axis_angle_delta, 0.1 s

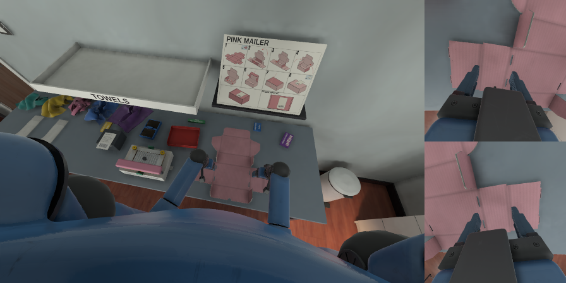R 410 -208 58, 19 11 -98, 3 -99 -11, 70. L 410 97 58, 18 -11 -98, -3 -99 11, 70. Base. Head 10 60. Camera 93 12 917, 49 9 -87, 17 -98 0

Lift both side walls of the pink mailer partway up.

right position: -0.5 -4.8 -1.8; rotation: -0.37 0.90 0.22 4.7
left position: -0.5 4.9 -1.9; rotation: 0.40 0.89 -0.22 4.6
base: 0.0 0.0 0.0
head: -0.1 0.0
